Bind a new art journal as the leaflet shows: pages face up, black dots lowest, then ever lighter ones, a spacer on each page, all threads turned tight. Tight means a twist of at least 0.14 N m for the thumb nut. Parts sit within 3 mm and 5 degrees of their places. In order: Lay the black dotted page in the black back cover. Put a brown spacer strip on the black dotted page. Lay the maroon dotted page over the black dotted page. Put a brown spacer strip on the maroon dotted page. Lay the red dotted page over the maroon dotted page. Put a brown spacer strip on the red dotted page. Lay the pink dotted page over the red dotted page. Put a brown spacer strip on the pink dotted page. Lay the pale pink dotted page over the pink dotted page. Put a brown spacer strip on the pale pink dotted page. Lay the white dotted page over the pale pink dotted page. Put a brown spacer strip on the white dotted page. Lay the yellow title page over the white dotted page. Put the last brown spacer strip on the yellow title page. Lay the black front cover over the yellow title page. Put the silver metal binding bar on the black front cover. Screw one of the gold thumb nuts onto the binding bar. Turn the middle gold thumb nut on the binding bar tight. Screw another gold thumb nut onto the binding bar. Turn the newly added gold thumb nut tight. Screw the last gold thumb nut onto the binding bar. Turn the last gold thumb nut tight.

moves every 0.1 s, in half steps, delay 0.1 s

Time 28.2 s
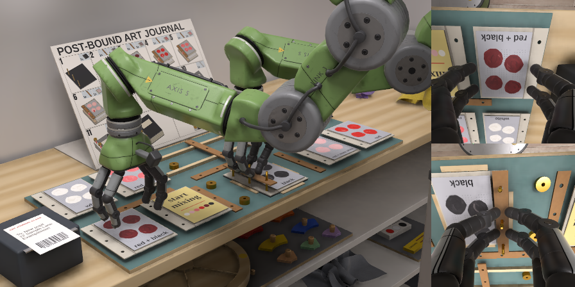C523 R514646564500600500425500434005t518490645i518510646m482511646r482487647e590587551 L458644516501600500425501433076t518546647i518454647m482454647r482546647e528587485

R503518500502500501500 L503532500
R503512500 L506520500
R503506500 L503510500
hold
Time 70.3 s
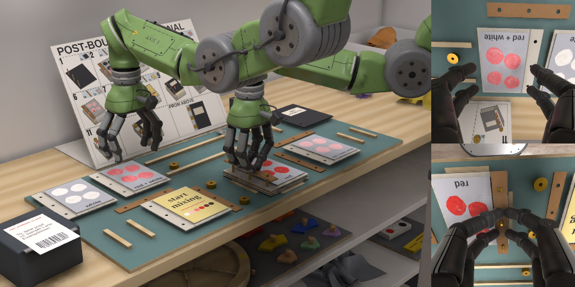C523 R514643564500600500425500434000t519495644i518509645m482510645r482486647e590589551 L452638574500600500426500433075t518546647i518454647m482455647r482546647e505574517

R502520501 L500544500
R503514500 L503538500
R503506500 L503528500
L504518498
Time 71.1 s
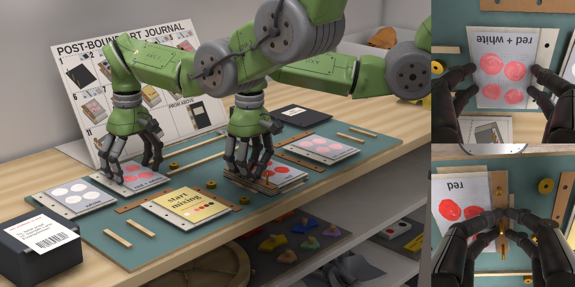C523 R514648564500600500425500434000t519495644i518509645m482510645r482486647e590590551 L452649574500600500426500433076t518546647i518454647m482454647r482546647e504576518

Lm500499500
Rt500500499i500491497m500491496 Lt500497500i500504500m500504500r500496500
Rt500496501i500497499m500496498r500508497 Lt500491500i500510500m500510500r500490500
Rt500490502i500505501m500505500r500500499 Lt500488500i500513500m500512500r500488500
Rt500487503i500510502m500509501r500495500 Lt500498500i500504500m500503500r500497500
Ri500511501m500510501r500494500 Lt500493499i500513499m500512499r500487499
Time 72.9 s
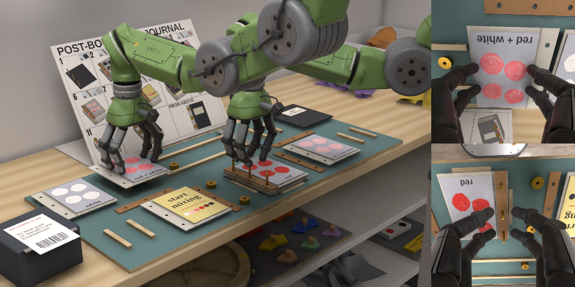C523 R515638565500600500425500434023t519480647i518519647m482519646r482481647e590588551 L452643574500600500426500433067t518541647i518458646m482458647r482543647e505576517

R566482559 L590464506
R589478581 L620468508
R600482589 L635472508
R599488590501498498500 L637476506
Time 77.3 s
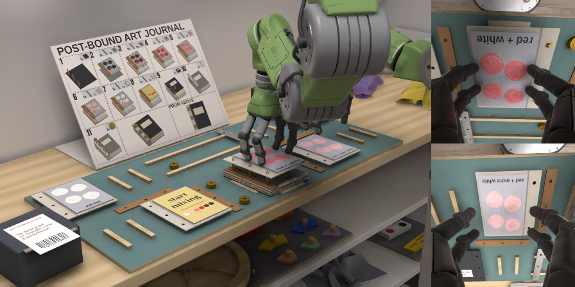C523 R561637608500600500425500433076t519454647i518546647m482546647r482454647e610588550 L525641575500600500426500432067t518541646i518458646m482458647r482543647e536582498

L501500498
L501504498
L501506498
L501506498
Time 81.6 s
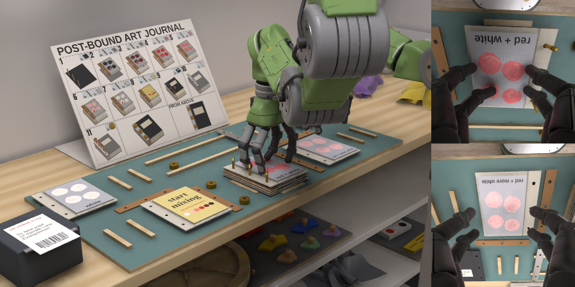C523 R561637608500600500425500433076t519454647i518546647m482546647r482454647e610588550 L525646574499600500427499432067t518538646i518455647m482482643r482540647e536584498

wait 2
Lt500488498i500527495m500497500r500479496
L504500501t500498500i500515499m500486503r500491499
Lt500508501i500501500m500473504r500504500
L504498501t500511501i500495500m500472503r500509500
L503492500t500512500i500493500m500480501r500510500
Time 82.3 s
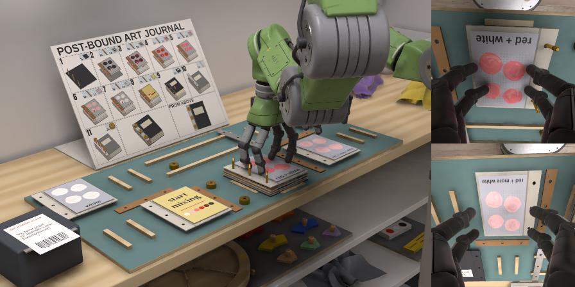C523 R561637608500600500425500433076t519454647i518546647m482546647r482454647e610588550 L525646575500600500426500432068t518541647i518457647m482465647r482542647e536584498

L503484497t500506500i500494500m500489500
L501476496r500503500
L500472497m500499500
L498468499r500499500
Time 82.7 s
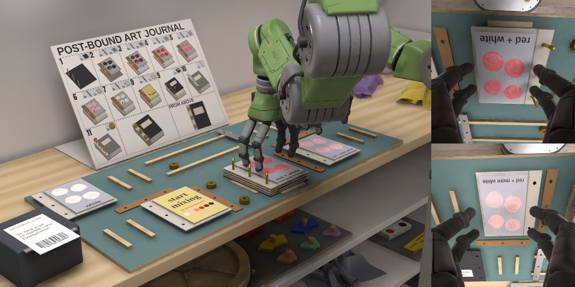C523 R561637608500600500425500433076t519454647i518546647m482546647r482454647e610588550 L525643574500600500426500432083t518550647i518451647m482450647r482550647e536583498

L500466500
L501474498
L501486498
L501494498
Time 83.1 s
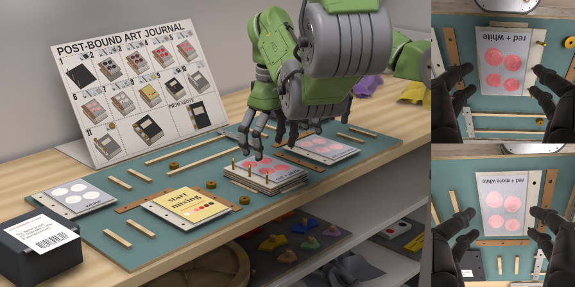C523 R561637608500600500425500433076t519454647i518546647m482546647r482454647e610588550 L525637575500600500426500432083t518550647i518450647m482451647r482550647e536581498

hold
hold
hold
L487496491500510500500t500495500i500505500m500504500r500495500
L466492481500522500500t500489500i500510500m500510500r500489500
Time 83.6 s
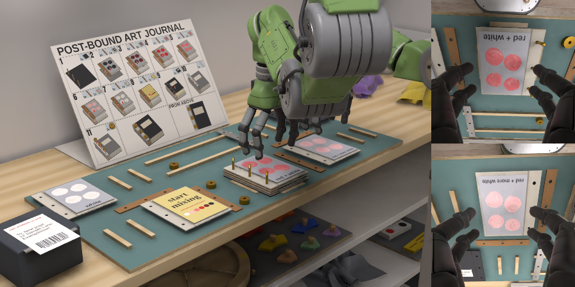C523 R561637608500600500425500433076t519454647i518546647m482546647r482454647e610588550 L525637574500600500426500433083t518550647i518451647m482451647r482550647e536581498

L434486467500540500500t500489500i500511500m500511500r500488500
L406484453500554500500t500492500i500511500m500511500r500488500
L394486446500564500500t500494500i500512500m500512500r500488500
Re500498500 L389488445499566502500t500490500i500512500m500512500r500488500e484516489
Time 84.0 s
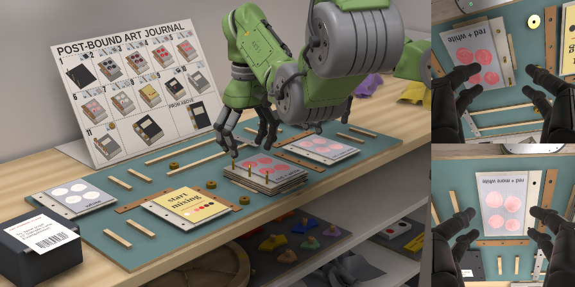C523 R561637608500600500425500433076t519454647i518546647m482546647r482454647e610588550 L510634567501600500409501459060t518538647i518462647m482462647r482537647e534582495

L391492446500566503500t500488500i500513500m500513500r500488500
L391494446500566503500t500487500i500513500m500513500r500488500
R501498498 L392498445497566503500t500487500i500508500m500508500r500493500
L391500446497566503500t500495498i500507498m500507498r500494498
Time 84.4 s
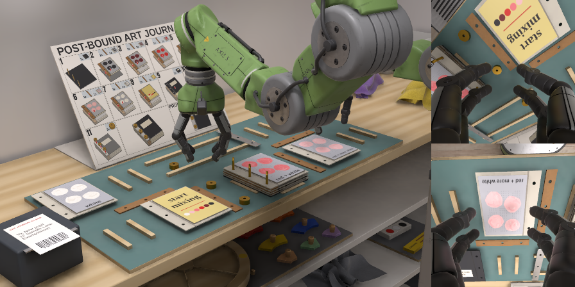C523 R561637608500600500425500433076t519454647i518546647m482546647r482454647e610587550 L488633556501600501400501505031t518524647i518477647m482477647r482523647e530584493

L389504445500566503500t500498499i500503499m500503499r500498499
L389508445500566503500t500498499i500503499m500503499r500498499
L389512445500566503500t500494499i500506498m500507498r500494499
L395512450500562503500t500490498i500511497m500511497r500489497
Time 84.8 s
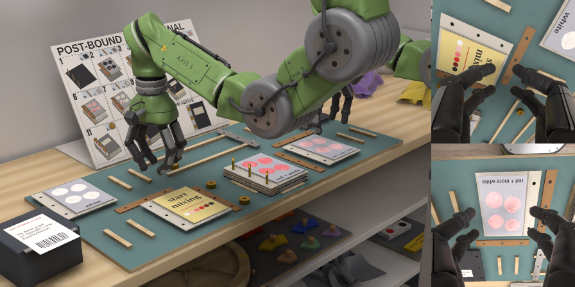C523 R561637608500600500425500433076t519454647i518546647m482546647r482454647e610587549 L465634545501600500413501550021t518519646i518482646m482482646r482519646e523586495

L420510461500548503500t500502501i500498501m500499501r500502501
L450508473499530504500t500500501i500502500m500502500r500499500
L476502488499514504500t500504501i500494502m500494502r500505502
Li500497501
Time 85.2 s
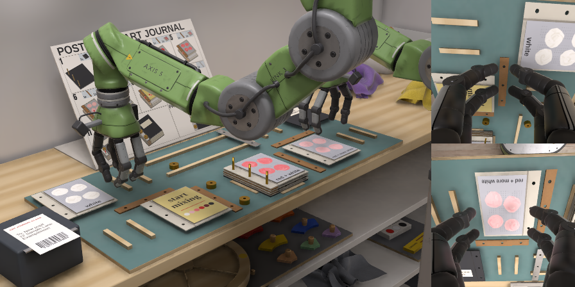C523 R561637608500600500425500433076t519454647i518546647m482546647r482454647e610587549 L450637538501600500432500573015t518516646i518486645m482486645r482516645e514587497

Lt500501500
L503498500500500500500t500501501
hold
hold
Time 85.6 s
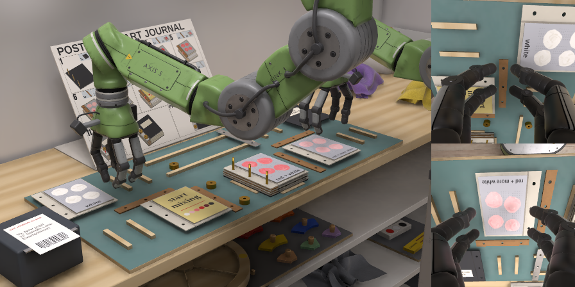C523 R561637608500600500425500433076t519454647i518546647m482546647r482454647e610587549 L450636538500600500433500574019t518517646i518483646m482483646r482517646e514587497

Re500488500 L501518498e504492498
L501538498e504498498
L500552497
L501558498
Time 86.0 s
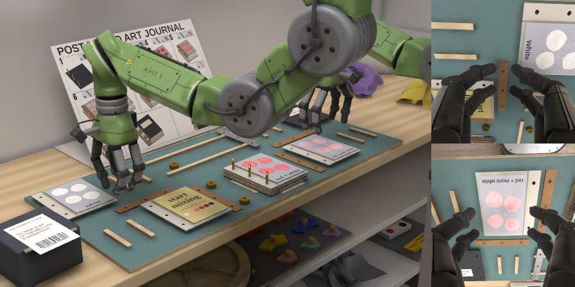C523 R561637608500600500425500433076t519454647i518546647m482546647r482454647e610586549 L449642538500600500433500574019t518518647i518483646m482483646r482518646e514586497

L501548498
L501538498
L501524498
L503514500
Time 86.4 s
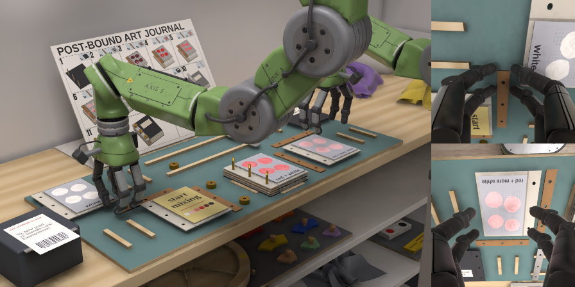C523 R561637608500600500425500433076t519454647i518546647m482546647r482454647e610586549 L449651538501600500433501574019t518518647i518483646m482483646r482518646e514588497

hold
hold
L503502497500502500500
hold
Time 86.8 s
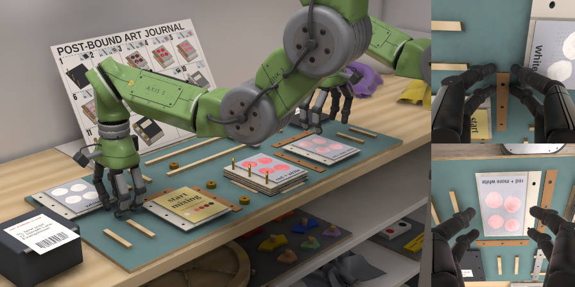C523 R561637608500600500425500433076t519454647i518546647m482546647r482454647e610586549 L449652538500600500433500574019t518517647i518483646m482483646r482518646e514589496

hold
hold
Lt501501500
hold
Li500500501m500499501
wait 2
Li500499501
Lt499495500i500505500m500505500r500496500
hold
Lt499495500i500505500m500505500
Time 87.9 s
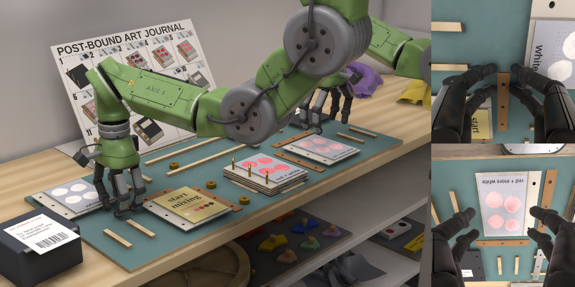C523 R561637608500600500425500433076t519454647i518546647m482546647r482454647e610586549 L449652538500600500433500575016t519516647i518484647m482484647r482516646e514589496

Lt500495500i500506500m500506500r500496501
Lr500496501
Lt500499500i500503499m500501499r500498500
Lt500496498i500509496m500508497r500493497
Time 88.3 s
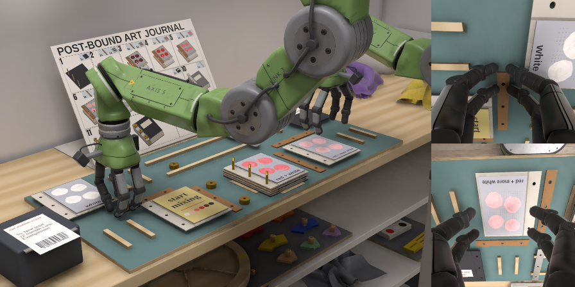C523 R561637608500600500425500433076t519454647i518546647m482546647r482454647e610586549 L449652538500600500433500575007t518510647i518487648m482487648r482513647e514589496

Lt500499500i500502499m500504499r500496499
L503500500
L503492500t500501501m500505499
L501480498i500500501m500506499r500497500
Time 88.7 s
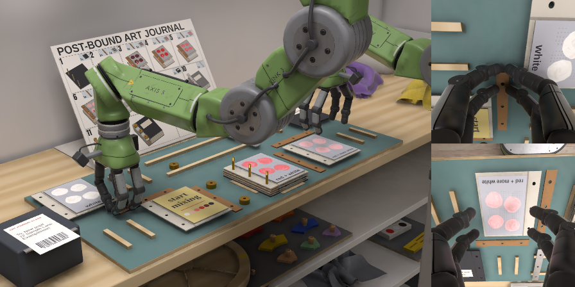C523 R561637608500600500425500433076t519454647i518546647m482546647r482454647e610586549 L449652538500600500433500575002t518509646i518491646m482488647r482511647e514589496

L501466498r500496500
L505462504m500505499
L511466512r500495499
L521476528m500505498r500495498
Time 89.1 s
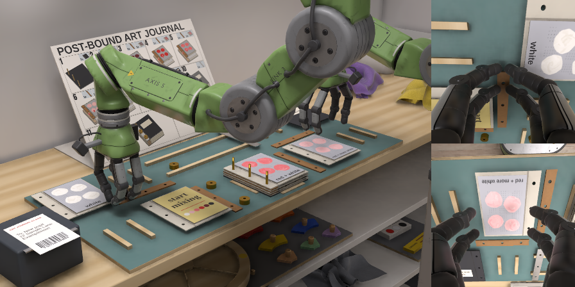C523 R561637608500600500425500433076t519454647i518546647m482546647r482454647e610586549 L450646539500600500433500575002t518509647i518491647m482489648r482512648e515588496

L532490546r500494497
L534500550
L526502538
L514502520m500506497r500493497
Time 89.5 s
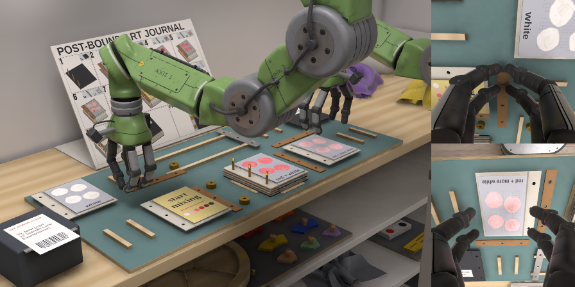C523 R561637608500600500425500433076t519454647i518546647m482546647r482454647e610586549 L455644547500600500433500575002t518509647i518491647m482489648r482511648e515587499

L508502507
Lr500493497
Lm500507497r500493496
Lr500492496
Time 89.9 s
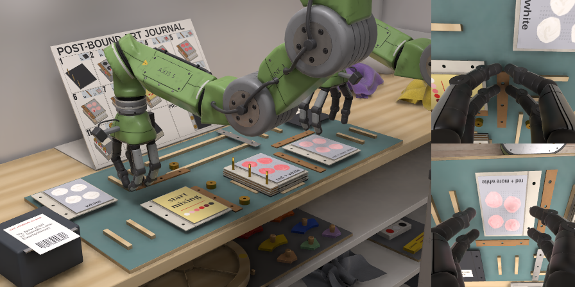C523 R561637608500600500425500433076t519454647i518546647m482546647r482454647e610586549 L457644549500600500433500575002t518509647i518491647m482489647r482511647e516587500

L501506498m500508496
L500520500
L500530500m500509496
L500528500r500491496
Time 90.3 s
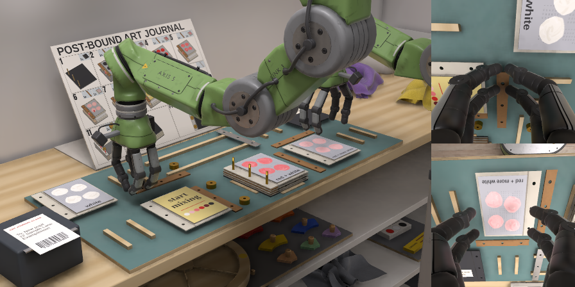C523 R561637608500600500425500433076t519454647i518546647m482546647r482454647e610586549 L457647549500600500433500575002t518509647i518491647m482488647r482511647e516587500

L501522498m500510496
L501514498
L503508497r500490496
Lm500511496
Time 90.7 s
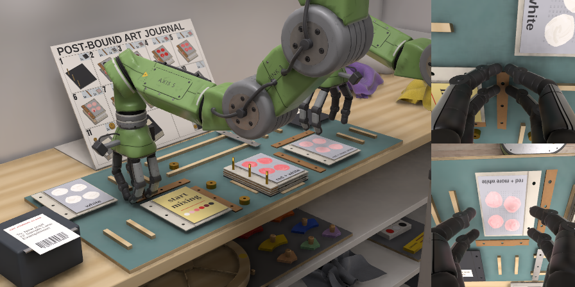C523 R561637608500600500425500433076t519454647i518546647m482546647r482454647e610586549 L456652549500600500433500575002t518509647i518491647m482488647r482511647e516588500

hold
hold
Lt500506500i500494500m500505496r500495496
L503496500t500509500i500491500m500501496r500499496
L503492500i500492500m500500496r500500496
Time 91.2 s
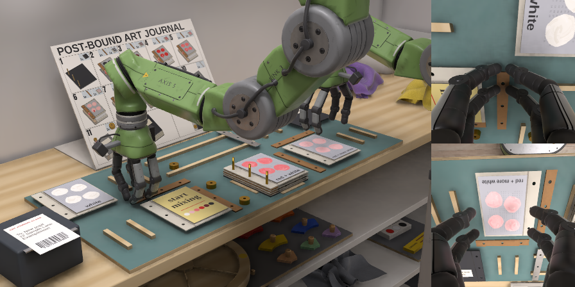C523 R561637608500600500425500433076t519454647i518546647m482546647r482454647e610586549 L457652549500600500433500575007t518512647i518488647m482489646r482512646e516588500

L500484500m500499498r500501498
L501478498m500498499r500502499
L501468498500498500500m500498500r500503501
L501452498m500496502r500505502
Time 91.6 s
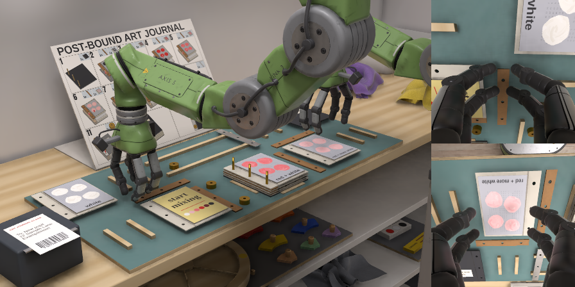C523 R561637608500600500425500433076t519454647i518546647m482546647r482454647e610586549 L457648549500600500433500574020t518518647i518482647m482487644r482513644e516588500

L500440500m500496503r500504503
L500446500r500503502
L501464498m500498501
L501482498
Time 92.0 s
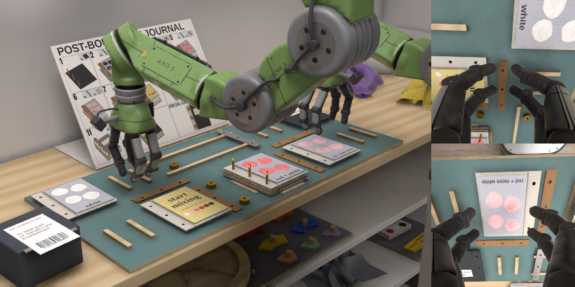C523 R561637608500600500425500433076t519454647i518546647m482546647r482454647e610586549 L457638549500600500433499574020t518518647i518482647m482483646r482518646e516585500

hold
hold
L503498500500488500500t500499500i500502500
L506498502500472500500i500501500
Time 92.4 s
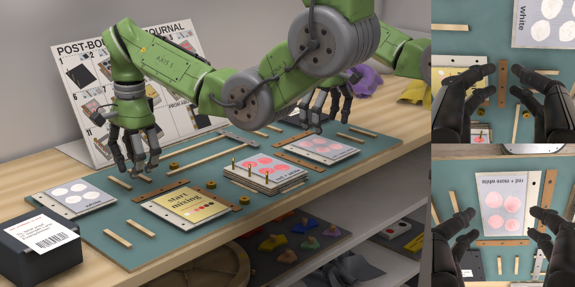C523 R561637608500600500425500433076t519454647i518546647m482546647r482454647e610586549 L456637549500600500432500574020t518518647i518482647m482482646r482518646e515584500

L509496505500448500500
L512496508500424500500
L513494509500412500500
L513496509500410500500
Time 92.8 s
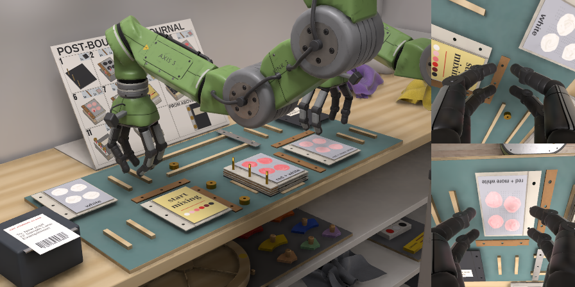C523 R561637608500600500425500433076t519454647i518546647m482546647r482454647e610586549 L458636550500600500408500539018t518517647i518483647m482482646r482518646e516583500

L512496510500410500500
L512496510500410500500
L513496509501410498500
L512498508501408498500
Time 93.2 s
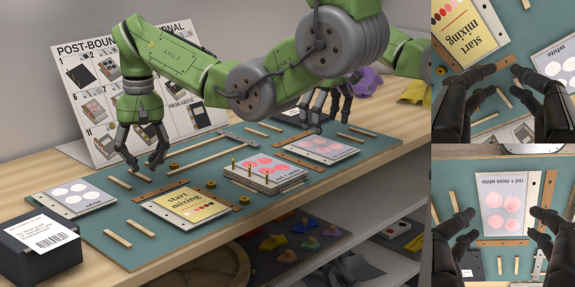C523 R561637608500600500425500433076t519454647i518546647m482546647r482454647e610586549 L461635553500600500403500476018t518517647i518483647m482482646r482518646e517581501

L512498508500408500500
L513500509500410500500
L513500509500410500500
L513500509500410500500
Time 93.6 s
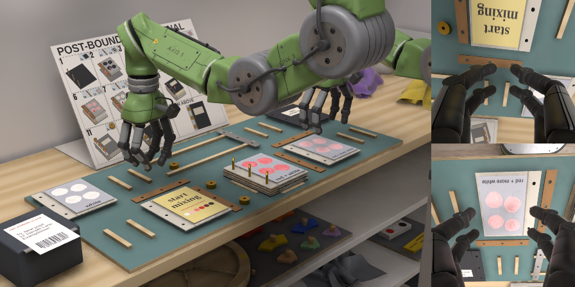C523 R561637608500600500425500433076t519454647i518546647m482546647r482454647e610586549 L463635555500600500437500422018t518517647i518483647m482482646r482518646e518579501

L512500508500410500500
L511500509502410501500
L512500510502410501500
L513502509500410500500
